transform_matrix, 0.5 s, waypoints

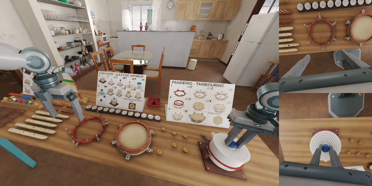R 453 -363 148, 0 0 -100, 23 97 0, 29. L 419 397 236, 0 0 -100, 0 -100 0, 128. Base. Camera 141 13 585, 82 13 -55, 15 -99 0
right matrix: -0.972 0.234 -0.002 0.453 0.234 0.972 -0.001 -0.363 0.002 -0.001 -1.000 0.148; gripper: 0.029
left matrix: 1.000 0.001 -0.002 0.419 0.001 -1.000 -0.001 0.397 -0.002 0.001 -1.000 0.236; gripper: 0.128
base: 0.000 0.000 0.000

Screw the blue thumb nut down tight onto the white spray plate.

right matrix: -0.978 0.208 -0.003 0.453 0.208 0.978 -0.001 -0.364 0.003 -0.002 -1.000 0.148; gripper: 0.039
left matrix: 1.000 0.001 -0.001 0.419 0.001 -1.000 -0.001 0.397 -0.001 0.001 -1.000 0.236
